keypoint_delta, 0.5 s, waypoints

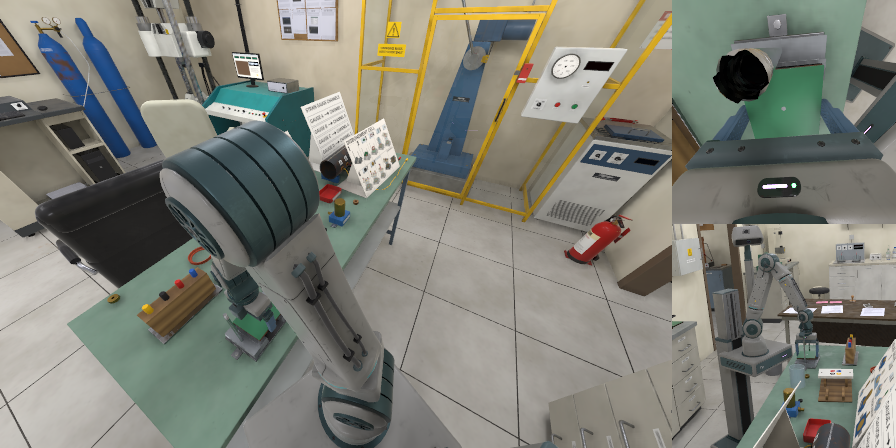R -223 618 300, 0 100 0, 87 0 -49, 100. Base. Camera 1528, 0 66 75, 100 0 0

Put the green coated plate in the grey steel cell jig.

R500511500509499495491499504
